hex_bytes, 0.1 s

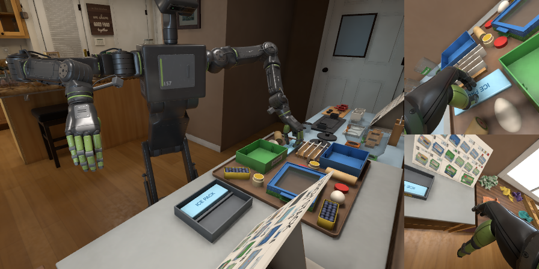R -286 291 534, -2 100 7, 40 7 -91, 96, tips 15 -12 123, 21 106 124, 4 106 125, -13 107 122, -28 104 102. L 442 475 985, 1 100 -1, -73 1 68, 16, tips 16 -33 124, 24 -66 126, 6 -63 125, -10 -41 66, -21 -39 60. Base. Camera 512, 0 40 92, 100 0 0

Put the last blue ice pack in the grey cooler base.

8008008008008008000008008008008008008008008008008008008008008008007F381E800800800800CD0800800800800800800800800800800800800800800800800800800
